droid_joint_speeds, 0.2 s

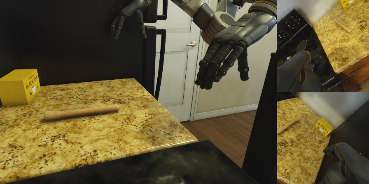R joints -39 68 57 99 -43 -96 -37, 550 -200 197, 0 0 -100, 100 0 0, 96, tips 15 -12 123, 21 106 124, 4 106 125, -13 107 122, -28 104 102. L joints 58 54 -67 121 39 -97 37, 457 217 143, 0 0 -100, -100 0 0, 96, tips 15 12 123, 21 -106 124, 4 -106 125, -13 -107 122, -28 -104 102. Torso joints 649. Camera 764 540 267, -30 -88 -37, -95 32 1

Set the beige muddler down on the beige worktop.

[-0.01, -0.02, 0.01, 0.01, 0.02, 0.01, 0.00, 0.00, 0.000, 0.000, 0.000, 0.000, 0.000, 0.000, 0.000, 0.000, 0.000, 0.000, 0.000, 0.000, 0.000, 0.000, 0.000, 0.00, -0.01, -0.03, -0.01, -0.03, 0.02, 0.01, 0.00, 0.000, 0.000, 0.000, 0.000, 0.000, 0.000, 0.000, 0.000, 0.000, 0.000, 0.000, 0.000, 0.000, 0.000, 0.000, -0.086]
